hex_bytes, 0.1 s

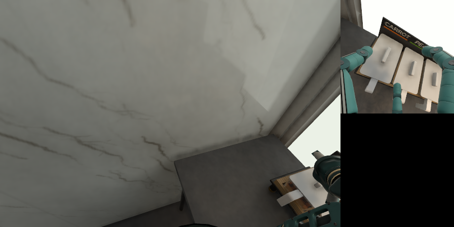R 485 436 177, 74 64 21, 28 0 -96, 106, tips 0 -61 153, 53 31 153, -53 31 153. Base. Camera 1593, 0 71 71, 100 0 0

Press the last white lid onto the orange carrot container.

done
